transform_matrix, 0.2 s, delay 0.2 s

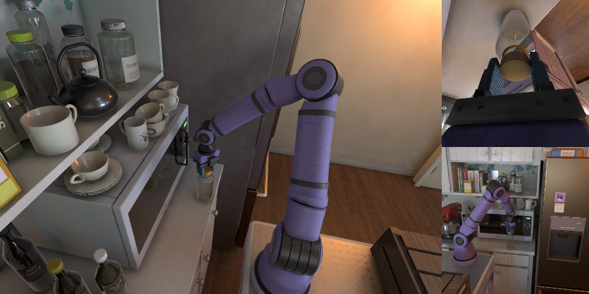R 568 -387 175, 0 0 -100, -65 -76 0, 43. Camera 424 334 866, 10 -79 -61, -98 -18 8
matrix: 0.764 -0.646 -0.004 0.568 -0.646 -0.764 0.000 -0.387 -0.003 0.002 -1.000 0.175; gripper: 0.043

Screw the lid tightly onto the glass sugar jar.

matrix: 0.763 -0.646 -0.003 0.568 -0.646 -0.763 0.000 -0.387 -0.003 0.002 -1.000 0.166; gripper: 0.033
